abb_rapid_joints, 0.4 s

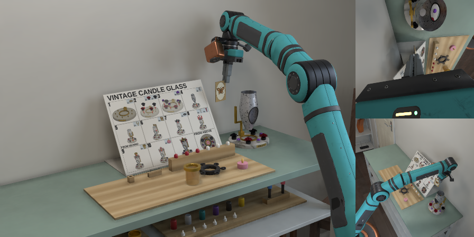R joints 2 27 52 10 104 -110, 896 6 1065, -6 17 -98, -94 -34 0, 1. Camera -759 833 1424, 90 -34 -27, -36 -93 -4
MoveAbsJ [2.2,27.3,52.3,10.0,103.6,-109.9], vmax, fine, tool0;
g_MoveTo 1.0;

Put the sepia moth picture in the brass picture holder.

MoveAbsJ [8.6,30.5,48.5,9.8,104.1,-107.9], vmax, fine, tool0;
g_MoveTo 0.0;
